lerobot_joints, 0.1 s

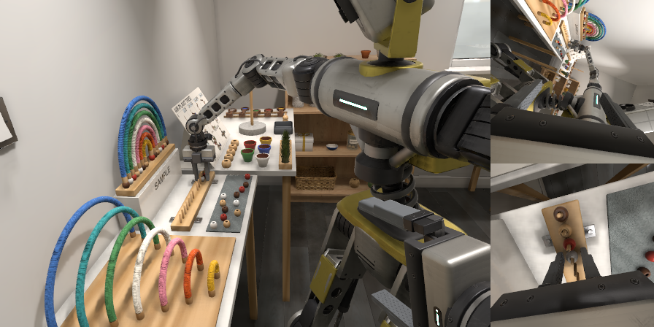R joints 73 90 -115 71 -74 52 -86, 265 -631 38, 0 0 -100, -88 48 0, 31. L joints 118 108 -124 125 -25 76 -172, 249 233 329, -9 -96 -25, 6 -26 96, 110. Torso joints 442. Base. Camera 488 456 587, -31 -85 -42, -93 37 -5
{"right_j1.pos": 73.3, "right_j2.pos": 89.8, "right_j3.pos": -114.7, "right_j4.pos": 71.1, "right_j5.pos": -74.1, "right_j6.pos": 51.5, "right_j7.pos": -85.8, "right_grip.pos": 29, "left_j1.pos": 118.0, "left_j2.pos": 107.7, "left_j3.pos": -123.9, "left_j4.pos": 124.6, "left_j5.pos": -25.5, "left_j6.pos": 76.0, "left_j7.pos": -172.4, "left_grip.pos": 100, "t1.pos": 441.8, "forward.pos": 0.0, "left.pos": 0.0, "turn_left.pos": 0.0}

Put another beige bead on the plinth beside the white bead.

{"right_j1.pos": 74.5, "right_j2.pos": 91.6, "right_j3.pos": -113.1, "right_j4.pos": 72.8, "right_j5.pos": -76.2, "right_j6.pos": 53.7, "right_j7.pos": -84.8, "right_grip.pos": 29, "left_j1.pos": 118.0, "left_j2.pos": 107.8, "left_j3.pos": -123.9, "left_j4.pos": 124.6, "left_j5.pos": -25.5, "left_j6.pos": 76.1, "left_j7.pos": -172.4, "left_grip.pos": 100, "t1.pos": 441.9, "forward.pos": -0.2, "left.pos": 0.0, "turn_left.pos": 0.0}
